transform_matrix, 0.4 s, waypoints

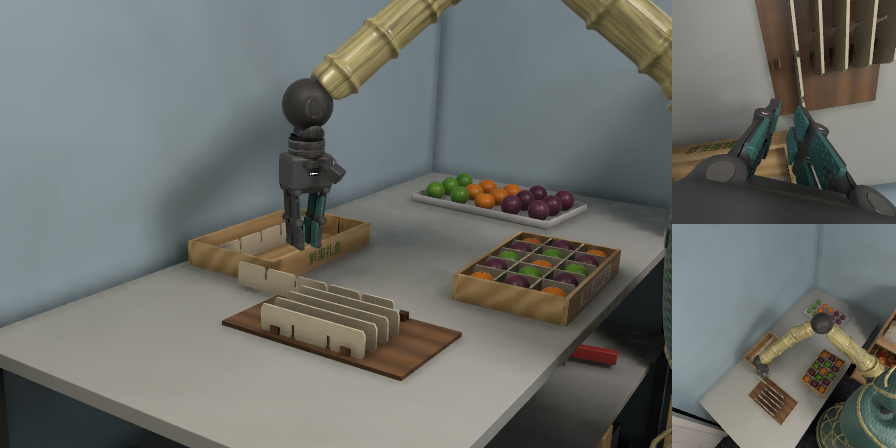R 787 5 895, 1 0 -100, 64 77 1, 20. Base. Camera 255 1309 1321, 33 -90 -28, -94 -35 3
matrix: -0.768 0.640 0.008 0.787 0.640 0.768 0.002 0.005 -0.005 0.006 -1.000 0.895; gripper: 0.020
base: 0.000 0.000 0.000

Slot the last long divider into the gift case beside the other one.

matrix: -0.973 0.229 0.002 0.710 0.229 0.973 0.003 0.059 -0.002 0.004 -1.000 0.881
